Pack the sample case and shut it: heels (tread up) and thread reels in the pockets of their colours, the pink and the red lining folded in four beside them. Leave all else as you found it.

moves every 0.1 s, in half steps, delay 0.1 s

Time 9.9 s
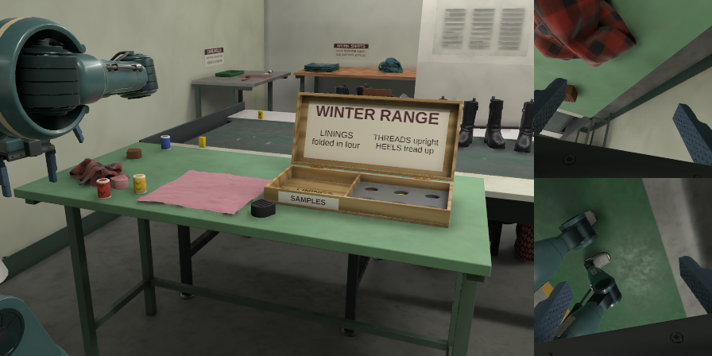C518 R360598528500600500554500584110e431530513 L340591623504581559400500507110e289511548

B526513485
B535517479
B544521473
B552525469
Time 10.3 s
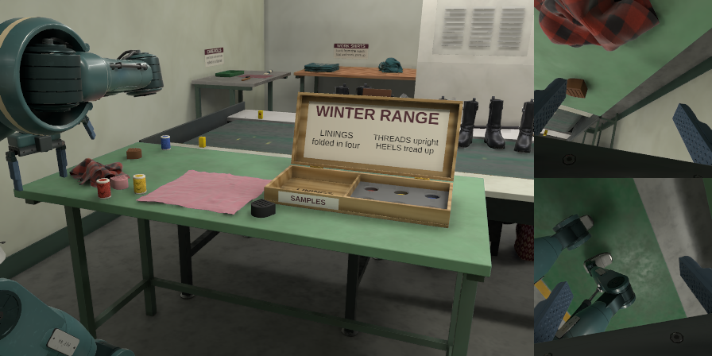C518 R363598543500600500559500581110e433530524 L349591639507581559401500512110e293511567

B557527466
B560528464
B562529462
B562529462
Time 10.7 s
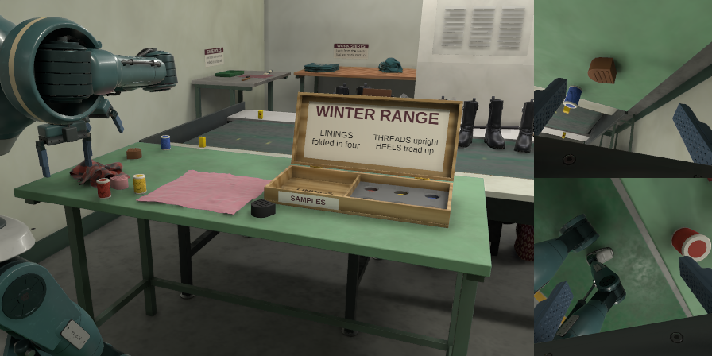C518 R369598567500600500566500575110e437530539 L364591663512581558402500521110e300511592

B560528464
B556527466
B550524469
B543521473
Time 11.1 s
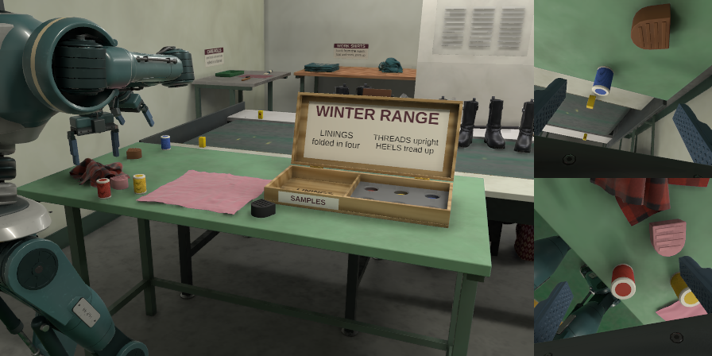C518 R381598595500600500574500567110e446530561 L387592691519581556405500532110e317511632

B535517479
B525512485
B515507491
hold
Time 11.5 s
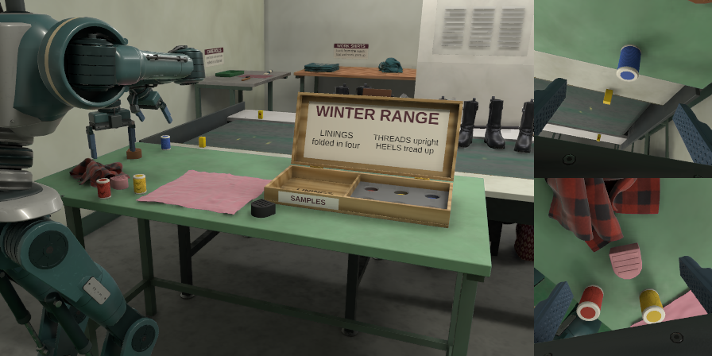C518 R387598607500600500577501564110e450530570 L397592702522581554407500537110e325511647

hold
hold
hold
hold
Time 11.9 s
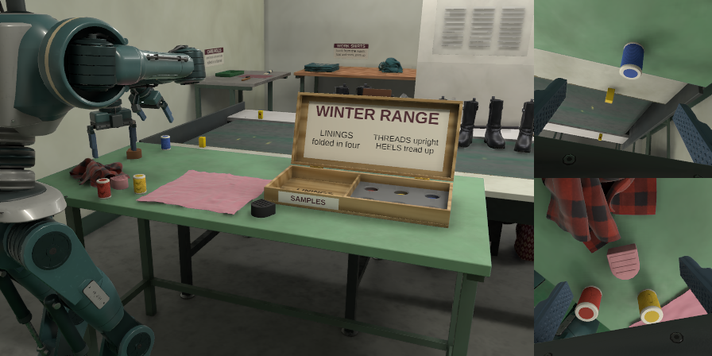C518 R386598606500600500577500564110e450530570 L397591702522581555407500537110e325511647

hold
hold
R501510497500500500464 L502510506500500500460
R504522495 L500522514500500500460e502526503
R506542491500502500500 L500540526500500500460e503548505
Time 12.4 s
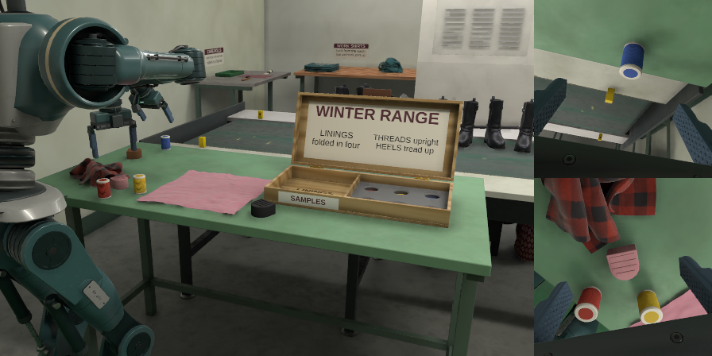C518 R386599606500600500577500564108e450531570 L397592703522581555407500537108e325511647

R507558488 L501554535500500500465e511564505
R506566487e502516496 L505562540e522562500
R507566488500502500500e500536493 L505562540
R506556494 L506552534
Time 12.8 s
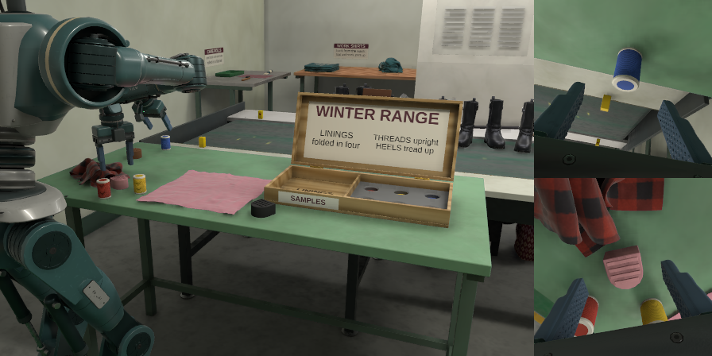C518 R388610604500600500578500563074e450535569 L398603709521581554407500537072e328523648

R502544496 L508546531
R500528500 L509538525
R499518498500500500460 L507534522
R500508500500500500460 L507522514
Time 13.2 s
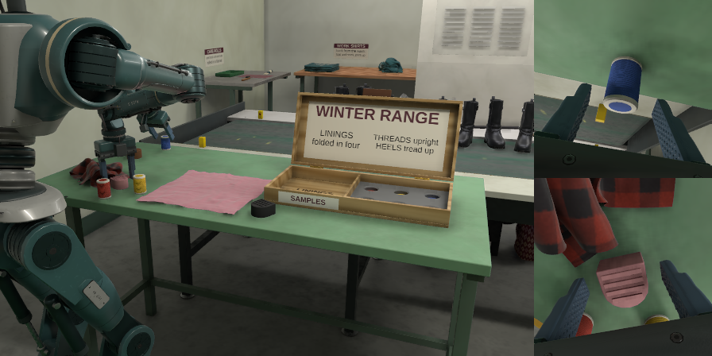C518 R389619603500600500578500562074e450542568 L399613716522581555407500537064e335532646

R500502500500500500461 L506512508500500500460
L502506506500500500460
L501502502500500500460
L500500500500500500466
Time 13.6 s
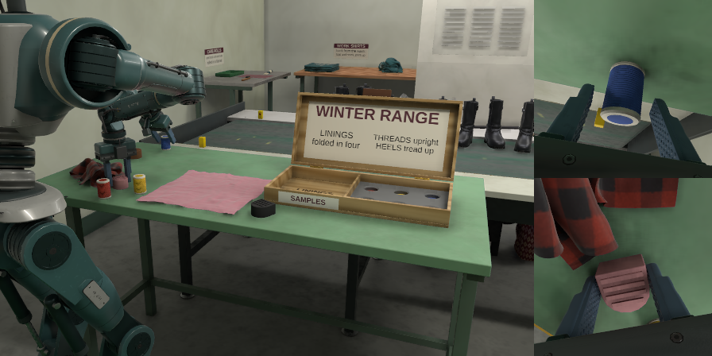C518 R389621603500600500578500562044e449542568 L400616718522581555407500537054e339536645

hold
hold
hold
hold
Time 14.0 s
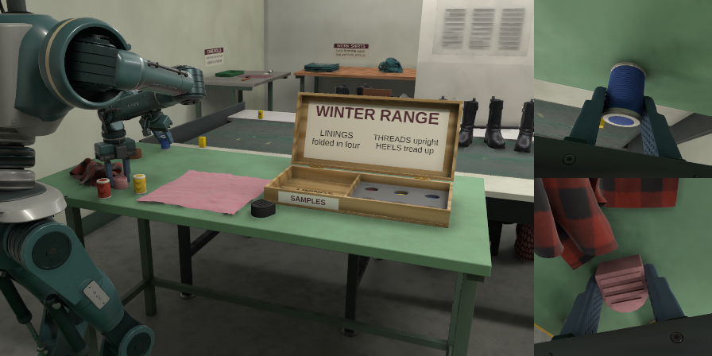C518 R388621603500600500578500562041e449542568 L400616718522581555407500537035e339536645

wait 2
R500496500
R500488500
R500474500 L500498500
R502452499500498500500 L500488500
R505436497500494500500 L502474499
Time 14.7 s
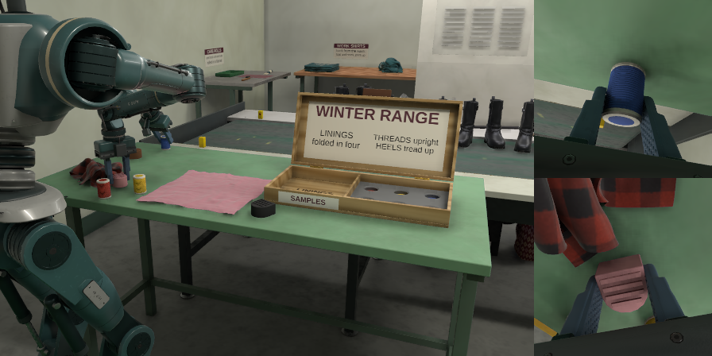C518 R388618603500600500578500562041e450541568 L400616718522581555407500537035e339536645

R511432495500484500500 L502452496
R521438491500474500500 L508436490
R532450486500462500500 L521434474
R541464482499452498500 L540448452500502500500
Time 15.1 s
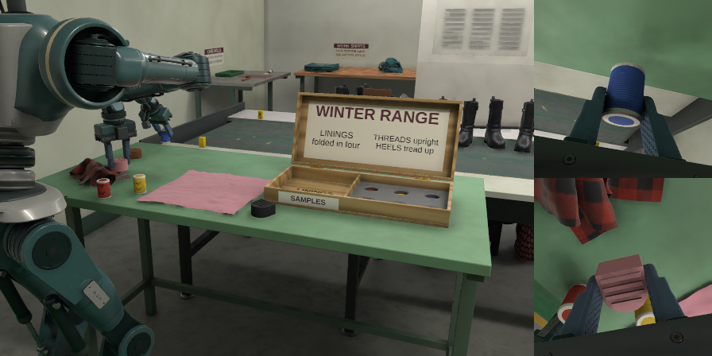C518 R391604602500600500571500570041e454533567 L401607718522581555407500537035e336530646

R544470480499444498500 L558468428500504500500
R544472480499442498500 L570484410
R544474480497444499500 L578494403500504500500
R547474481497444499500 L580496399
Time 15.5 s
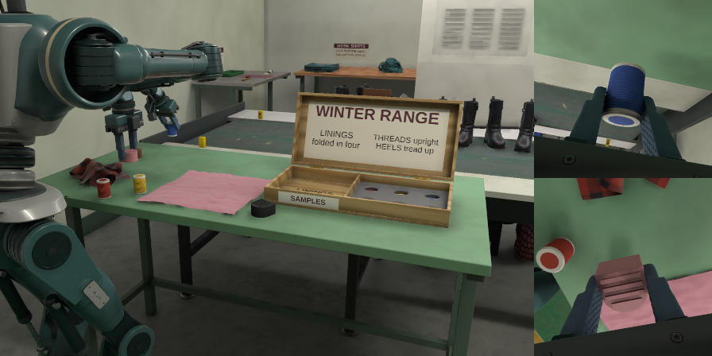C518 R401597597500600500535500594041e464526560 L414599701523581554408500539035e340522646

R546474479498442501500 L581498398500504500500e560488482
R544474480500444500500 L581496401500504500500
R541476482500448500500 L581498398500504500500
R535480484499454498500 L580498399498504501500
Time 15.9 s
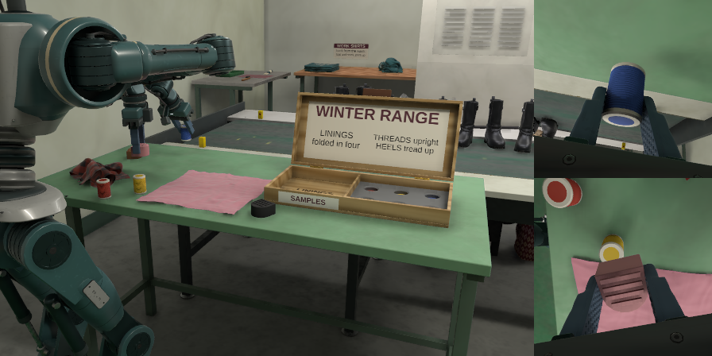C518 R409592593500600500499500600041e471522554 L429599683524581554409500541035e350521643

R526486488499466498500 L580498399
R517490493499478498500 L579496402499504498500
R508494497 L574498408
R502498499500498500500 L563498420500504500500
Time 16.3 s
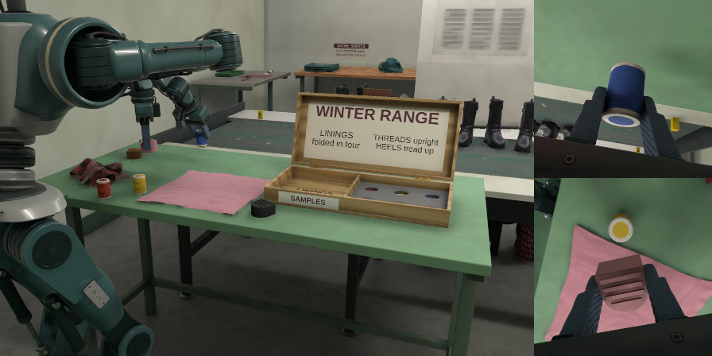C518 R415589591500600500474500596041e475520549 L446598662525581553410500543035e364522635

R500500500 L547498440
L530498461
L513500484
hold
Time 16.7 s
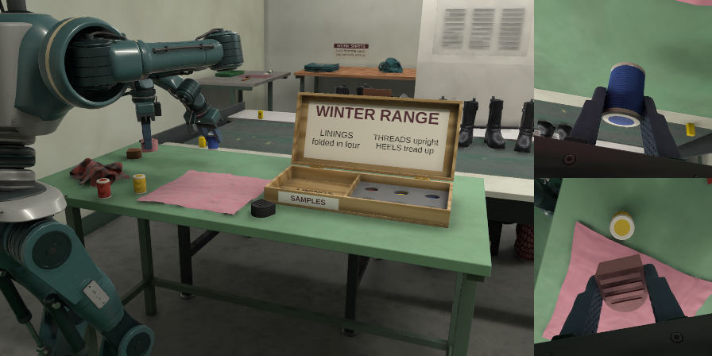C518 R415588591500600500473500596041e475520549 L457598648526581553411500545035e374524627

hold
hold
B499499499
B498496497
B496491494
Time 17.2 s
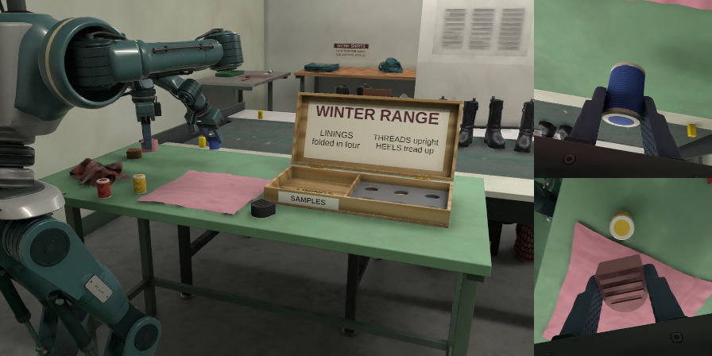C518 R415588590500600500473500596041e475520548 L457598648527581552411500545035e375524627

B493486491
B491482488
B489478486
B487474483
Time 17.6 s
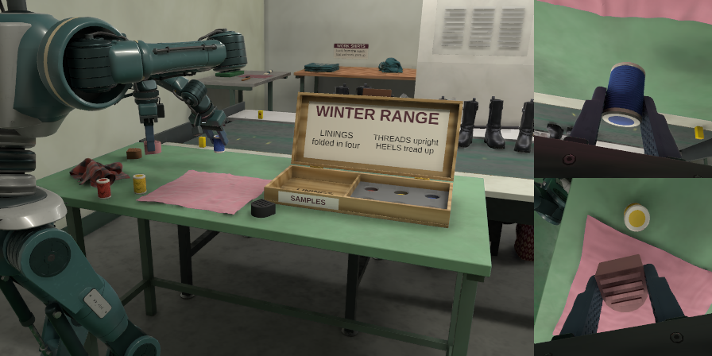C518 R419588584500600500475500597041e478520541 L463598640528581552412500547035e379524622

B485471481
B483468478
B482465477
B481464476
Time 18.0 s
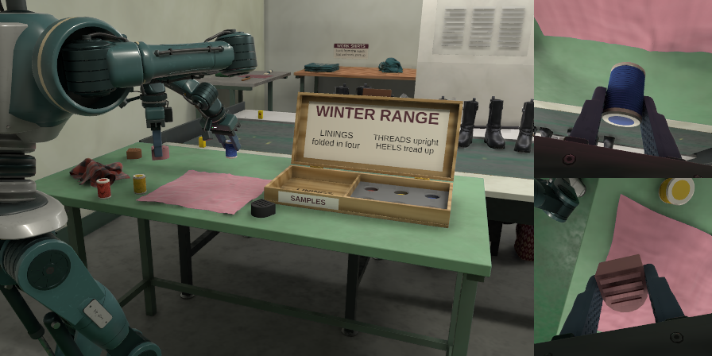C518 R428588569500600500481500598041e484520522 L475598623531581550415500552035e390524608

B481463475
B480462474
B480461474
B480462474
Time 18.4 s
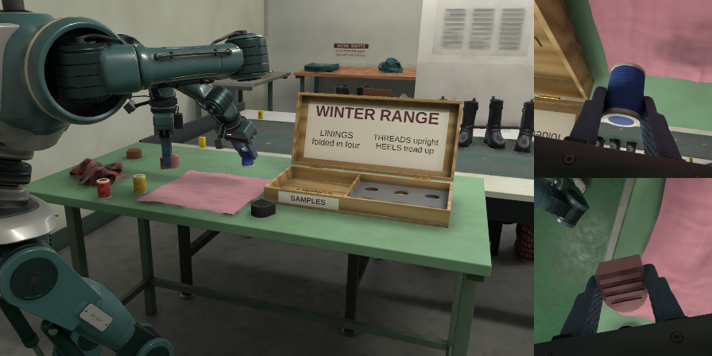C518 R440588545500600500489500599041e493520491 L490598595535581547419500559035e407524585

B481463475
B481464476
B483466477
B484470479
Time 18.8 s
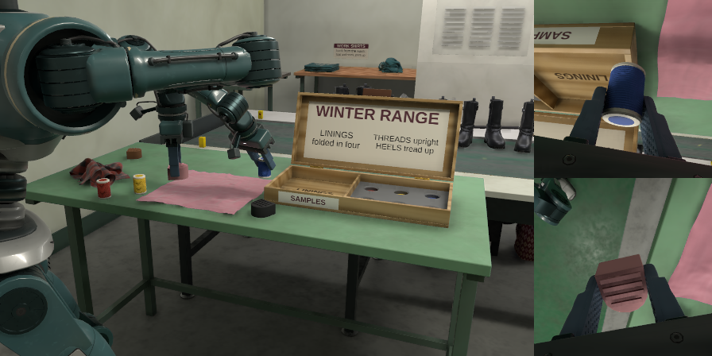C518 R448588523500600500496500600041e497520466 L503598569538581545424500565035e418524566

B486473481
B488476484
B490479487
B492484490
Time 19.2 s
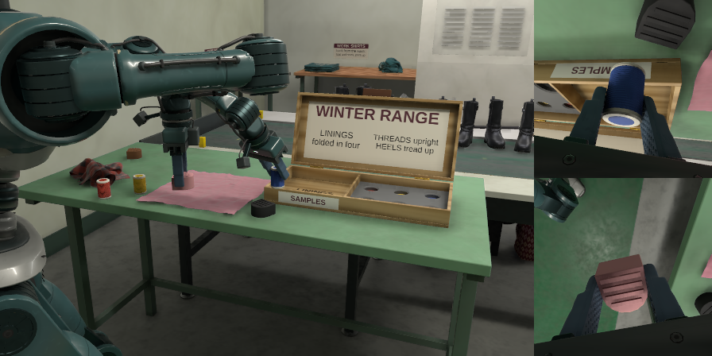C518 R454588507500600500501500600041e499520449 L510598550540581543427500569035e425524553

B494489492
B497493495
hold
B505497500
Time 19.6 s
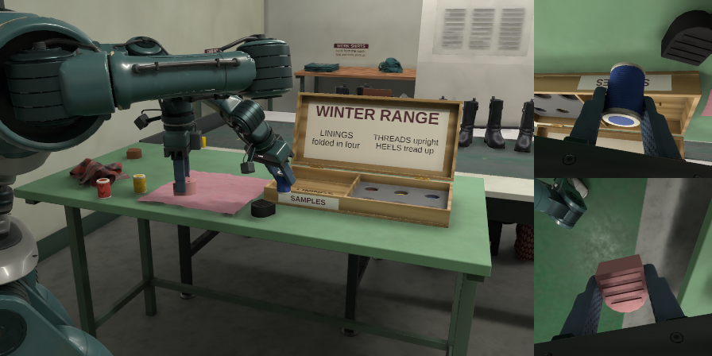C518 R455588501500600500503500600041e500520443 L513598543541581542429500570035e428524548

B514493501
B523487501
B532482502
B539479502
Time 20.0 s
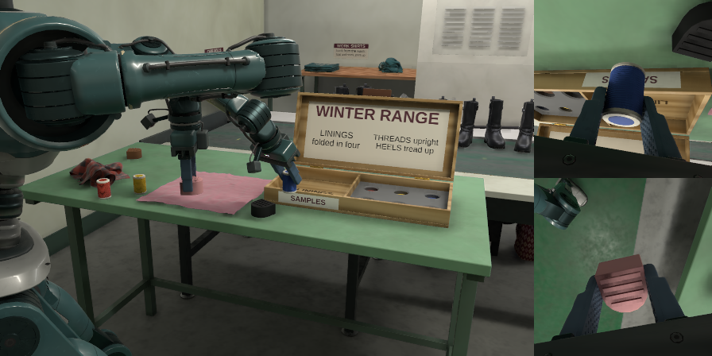C518 R461588502500600500503500600041e505520444 L518597544541581542428500570035e433524549

B546475503
B551472503
B556469503
B559468503
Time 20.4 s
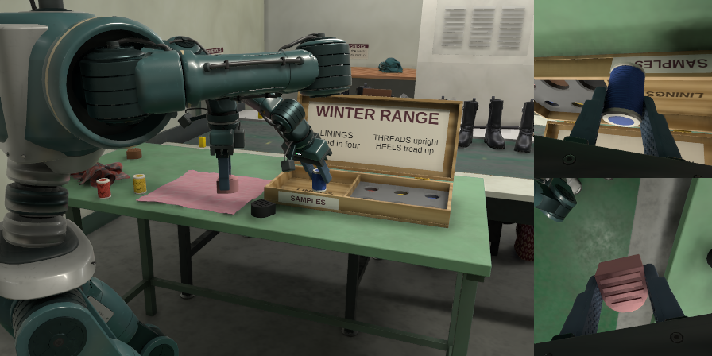C518 R485588506500600500502500600041e533520449 L542598548541581542428500569035e460524553

B562466504
B562467504
B562466504
B560467503
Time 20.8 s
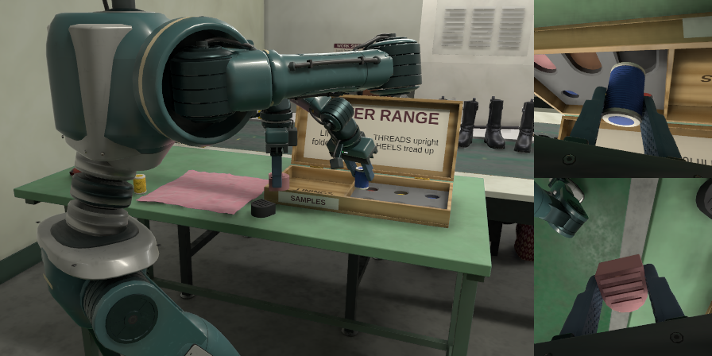C518 R510588510500600500501500600041e555520453 L566598553540581543427500568035e481524556

B557469503
B553472503
B547474503
B541478503
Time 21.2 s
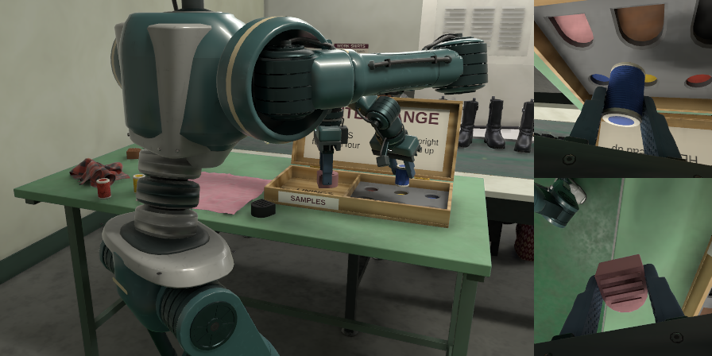C518 R540588515500600500500500600041e588520459 L596598559540581543426500568035e513524562

B534482502
L497498499 B526486501
B517490501
B508495501
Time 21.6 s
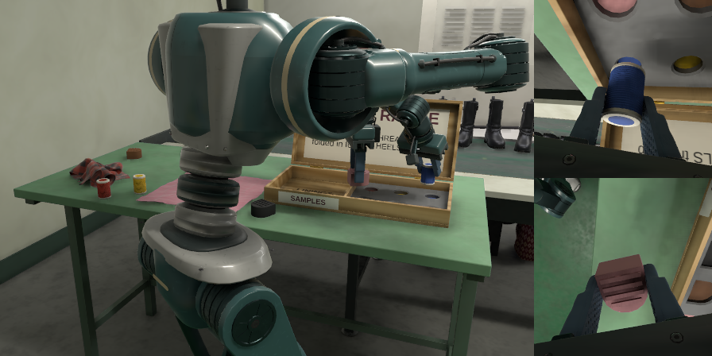C518 R555589518500600500500500600041e601520462 L610598562539581543426500567035e526524564

hold
hold
L503504508 B500500500
L509514518
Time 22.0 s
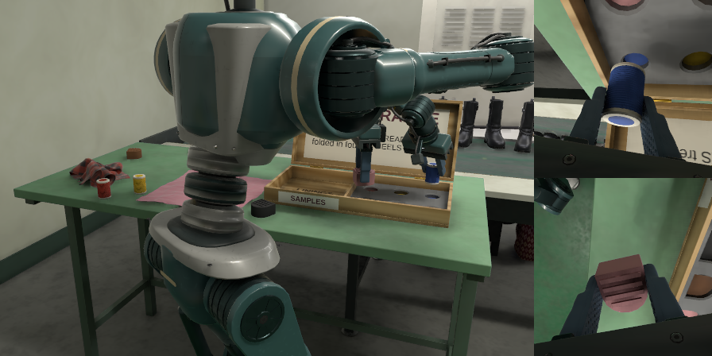C518 R555588518500600500500500600041e602520462 L611598562540581543426500567035e526524564

L514526532
L516534542
L517536544
L517538537
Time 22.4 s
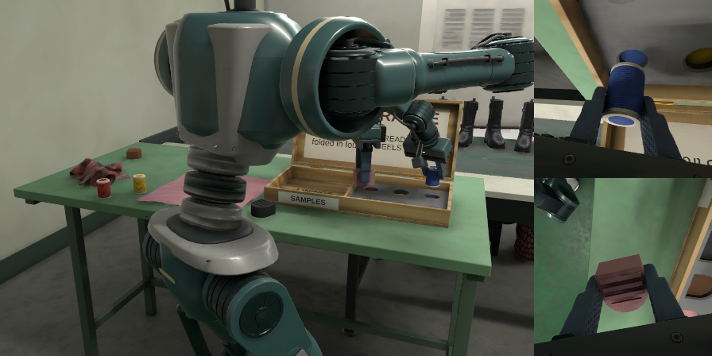C518 R556588518500600500500500600041e602520462 L614603569539581543426500567035e526530563

L513534523
L505530511
L501526504
L500526500
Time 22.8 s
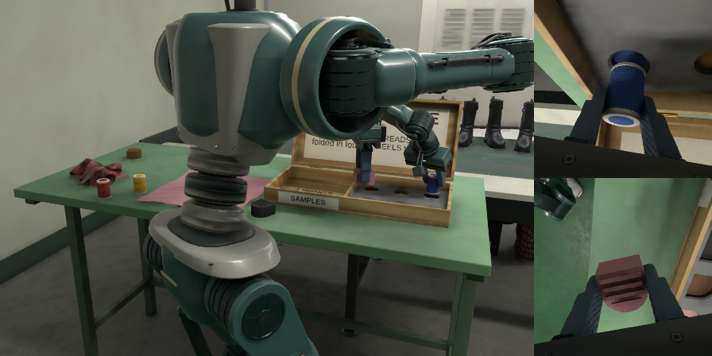C518 R556588518500600500500500600041e602520462 L616610574539581543426500567035e527535560

L500520500
L498516501500500500511
L501508502
hold
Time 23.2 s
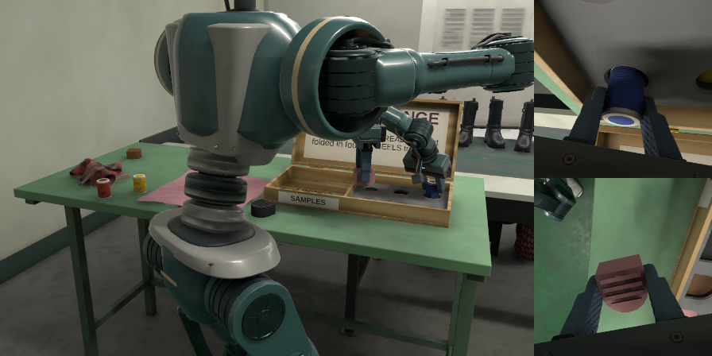C518 R556588518500600500500500600041e602520462 L616614573540581543426500567044e527538559

hold
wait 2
L500498500
L500486500
L498472501
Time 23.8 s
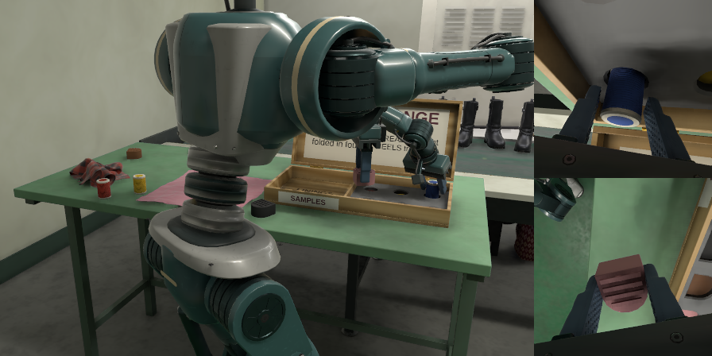C518 R556588518500600500500500600041e602520462 L616614573540581543426500567046e527537559

L493450504
L484436508499498503531
L460438519498496504500
R501500502 L432452531493494504500
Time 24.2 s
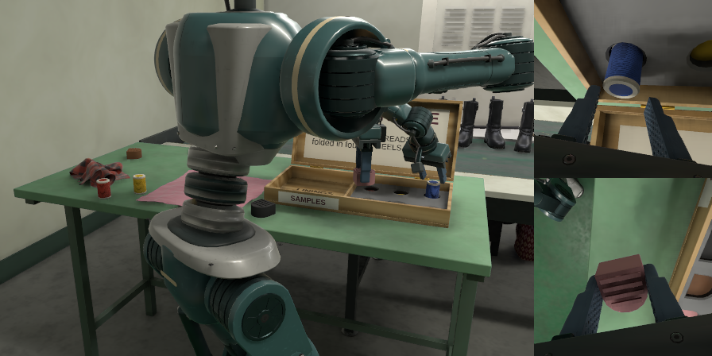C518 R556588518500600500500500600041e602520462 L615605574539581544426500567052e526530564

R509502506500494500500 L404468544492490506500
R518504512500486500500 L390478551491488508500
R536510522500476500500 L380486555491490508500
R553514532499466498500 L382486557491490508500
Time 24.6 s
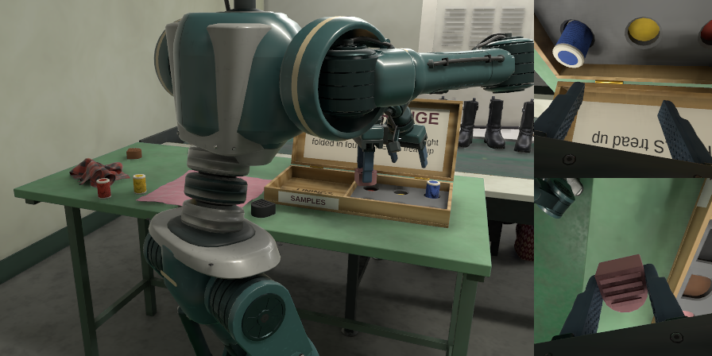C518 R558589520500600500493500600041e602520461 L594596584532585541421500562077e508518584

R566518542499456498500 L382486557489488509500
R572518548500450500500 L382486554489488509500
R579520551500446500500 L380486555489488509500
R580520553499444498500 L380486555490488507500e392480536
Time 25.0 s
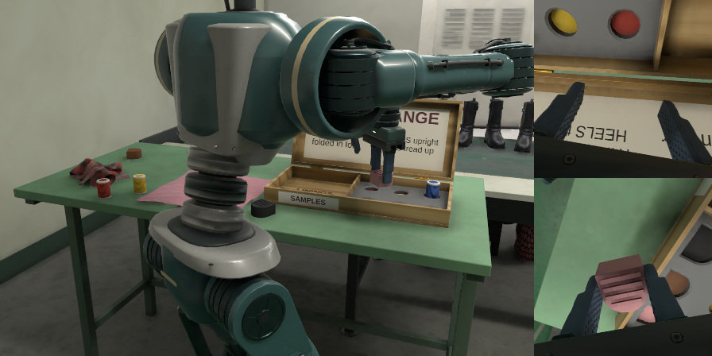C518 R573593529500600500462500592041e602523463 L569593595525590537417500555077e487513595

R579520551499444498500 L380486555490488507500e386480527
R577520552500444500500 L380484555488490508500
R580520553500446500500 L387484553488490508500
R576520550500446500500 L395488548490490507500
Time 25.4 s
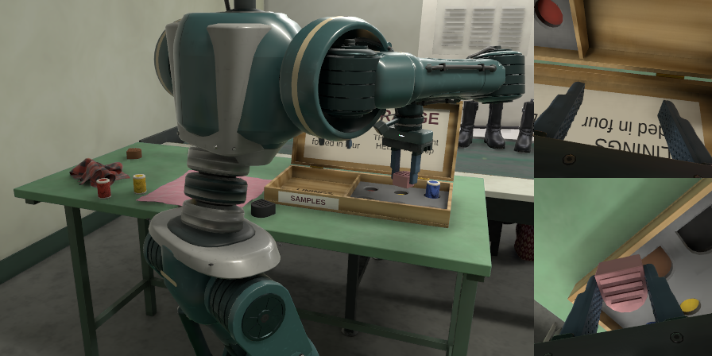C518 R587597538500600500432500574041e600526467 L547590605519593532413501550077e469511599

R569518546499450498500 L420492536493492504500
R558514541501458497500 L451494523495494503500
R543510529502470499500 L474496512
R529506519500480500500
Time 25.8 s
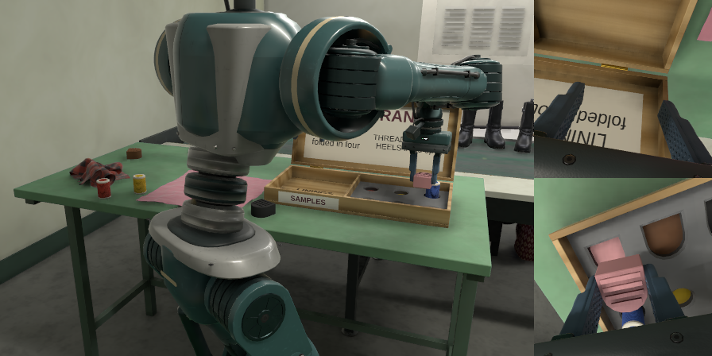C518 R604601548500600500410500543041e594531477 L530588612514595527410501544077e450512599

R511504509500490500500
hold
R500500500
hold
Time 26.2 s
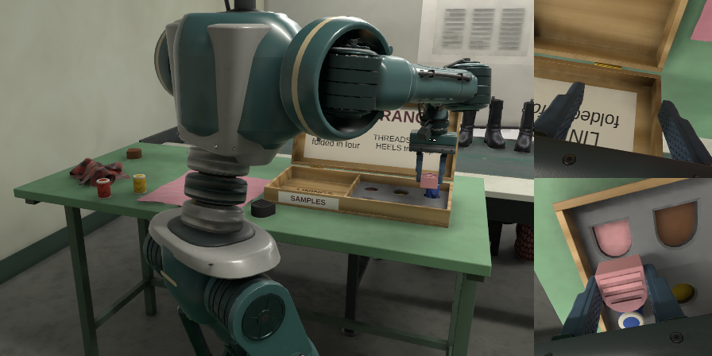C518 R606601550500600500407500538041e592531478 L529588613514595527410500544077e451512599

hold
hold
R499504496
R498514489
R498528482
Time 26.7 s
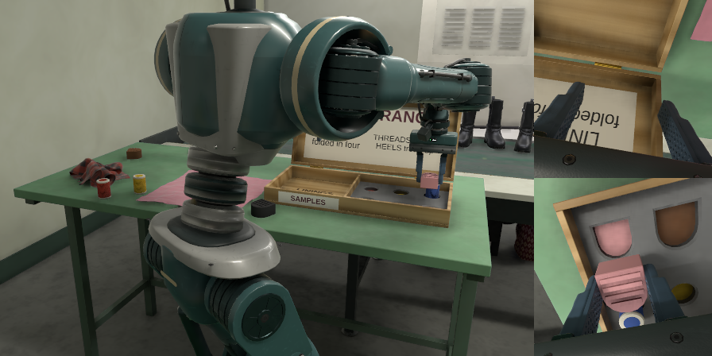C518 R606602550500600500407500538041e593532477 L529588613514595527410500544077e451512599

R496536476
R498542475
R496542479
R498538487500502500500
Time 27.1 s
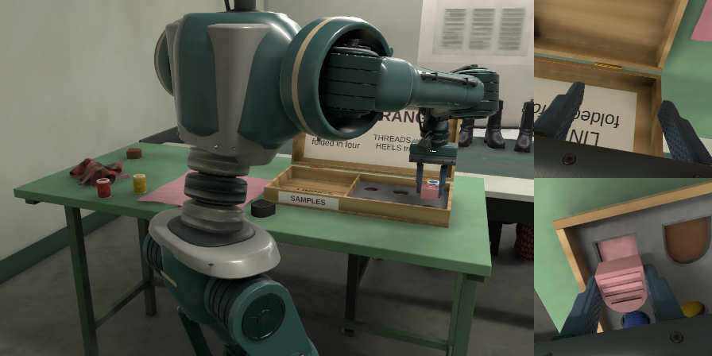C518 R605609545500600500407500538041e595534474 L529588613514595527410500544077e451512599

R498532494
R499528498
R500522500
R500516500
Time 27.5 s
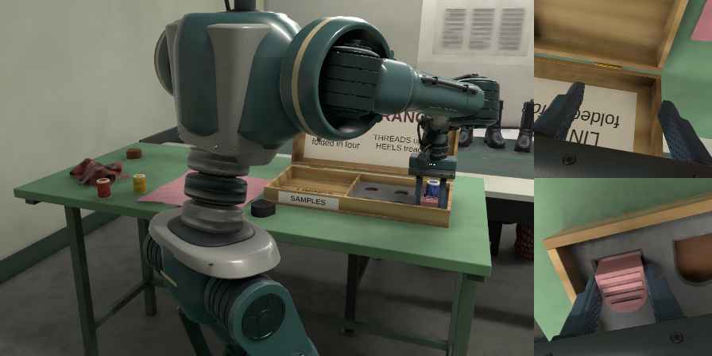C518 R605617544500600500408500539041e594539474 L529588613514595527410500544077e451512599

R500508500500500500511
R500506500
hold
hold
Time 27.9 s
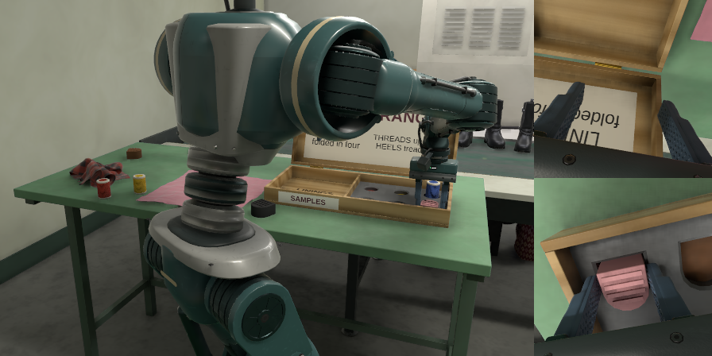C518 R606617543501600500408500539052e594539474 L529588613514595527410500544077e451512599

R492504503
R492494503
R494478502
R496452501500502500500
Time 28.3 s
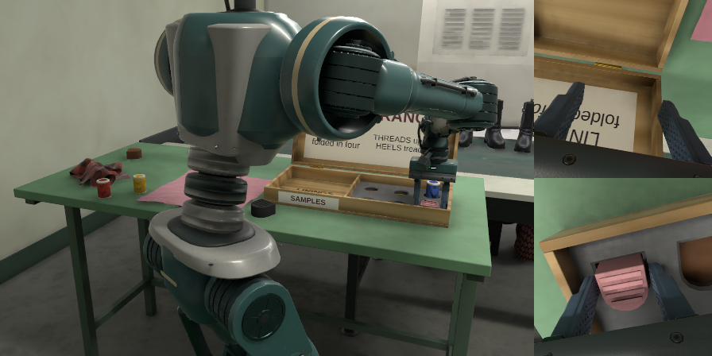C518 R605617544500600500408500539052e594538473 L529588613514595527410500544077e451512599

R490436499498506501511
R471442500495520503500
R448462501491532504500
R425480502488544508500
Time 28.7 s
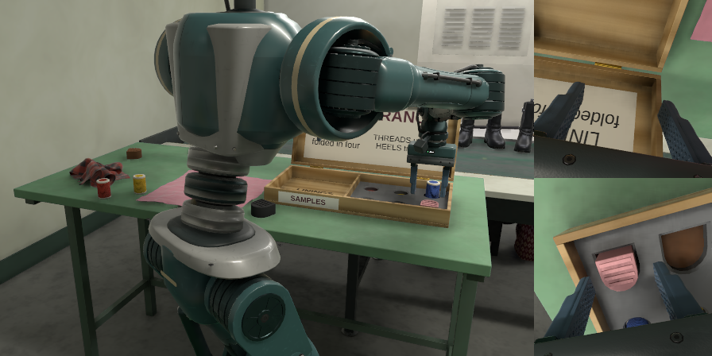C518 R601605544499600498412500547063e596532473 L529588613514595527410500544077e451512599

R413490500487550509500
R408496498488554510500
R407498501489556512500
R404498503490556514500
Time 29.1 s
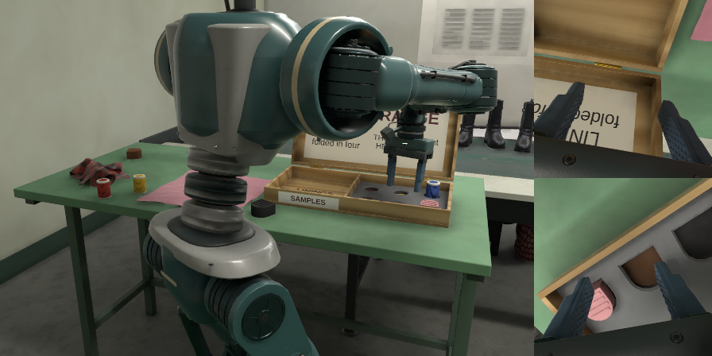C518 R583603544490599491434500576063e593533477 L529588613514595527410500544077e451512599

R404496503491554515500
R405496505494554516500e494508506
R408496506497556517500e498506504
R406496507497556517500
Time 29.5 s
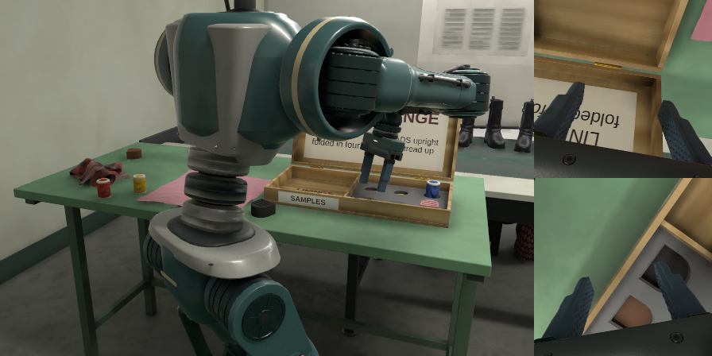C518 R565603545477597491464500593063e592534478 L529588613514595527410500544077e451512599

R406496507498556518500
R406496507500556519500
R407496508502556518500
R408494510504554517500
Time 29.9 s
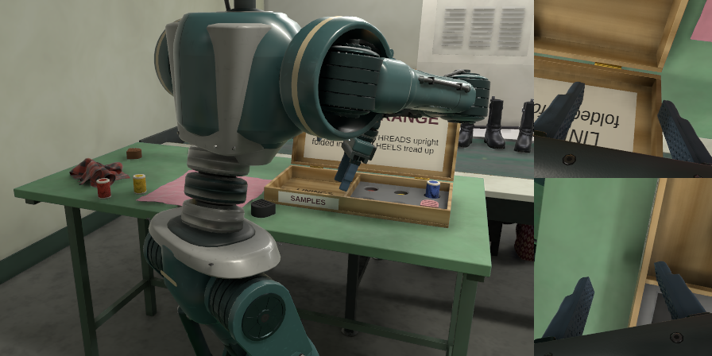C518 R543602546462592503509500600063e592538477 L529588613514595527410500544077e451512599

R410496512504554517500
R410496512507556517500
R411494511508556516500
R414494511510554515500
